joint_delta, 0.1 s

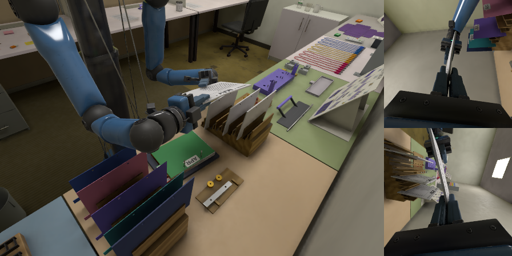R joints -2 30 92 89 -98 12, 553 19 308, -13 99 -9, -34 4 94, 8. L joints 17 -12 121 103 -70 -1, 458 120 262, 52 -79 31, 38 -11 -92, 12. Torso joints 675. Base. Camera 869 -364 656, -50 53 -68, 70 72 5

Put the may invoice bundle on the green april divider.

R500500500502501500492 L500500500500500500488 B500500500
